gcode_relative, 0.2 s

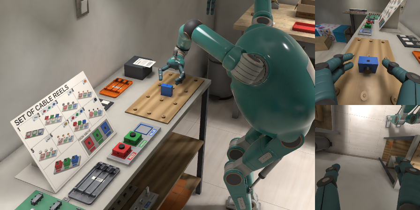R 334 -508 275, 0 0 -100, 0 100 0, 126, tips 0 -75 146, 12 74 147, -12 74 147. L 453 39 81, 11 91 -40, 99 -12 -1, 65, tips 0 42 141, 12 -40 142, -12 -40 142. Base. Camera 58 1808 1058, 21 -82 -53, -97 -25 0

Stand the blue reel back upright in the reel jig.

T2 G91 G1 X0.5 Y-0.1 Z-0.6 A0.0 B0.0 C0.0 S64.7
